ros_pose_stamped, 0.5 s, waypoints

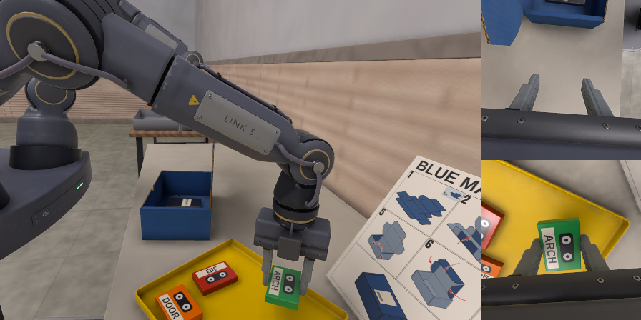R 647 -235 64, 0 0 -100, 94 -34 0, 51. L 434 315 192, -1 -21 -98, -100 0 1, 58. Base. Camera 524 -588 397, 9 94 -32, 100 -8 6
right_pose: {position: {x: 0.6473, y: -0.2352, z: 0.0640}, orientation: {x: 0.820, y: 0.573, z: 0.000, w: 0.002}}
right_gripper: {position: 0.0513}
left_pose: {position: {x: 0.4344, y: 0.3146, z: 0.1923}, orientation: {x: 0.705, y: -0.701, z: 0.072, w: 0.076}}
left_gripper: {position: 0.0579}
base: {forward: 0.0000, left: 0.0000, turn_left: 0.000}

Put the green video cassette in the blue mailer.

right_pose: {position: {x: 0.5151, y: -0.1773, z: 0.0920}, orientation: {x: 0.910, y: 0.414, z: 0.001, w: 0.001}}
right_gripper: {position: 0.0453}
left_pose: {position: {x: 0.4340, y: 0.3147, z: 0.1925}, orientation: {x: 0.705, y: -0.701, z: 0.072, w: 0.076}}
